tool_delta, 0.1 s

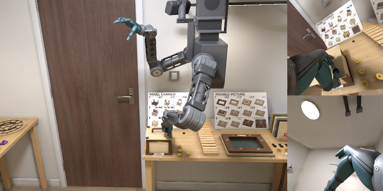R -125 157 1530, -61 34 -71, -48 -88 -1, 96, tips 15 -12 123, 21 106 124, 4 106 125, -13 107 122. L 142 847 1496, 4 100 1, 19 0 -98, 7, tips 18 -31 107, 18 -61 108, 7 -44 65, -10 -43 58. Base. Camera 992, -1 35 94, 100 3 0

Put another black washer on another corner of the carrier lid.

Rt500500500 L500500502500500500493t500498498i501505498m500500500r500501501 B500500500
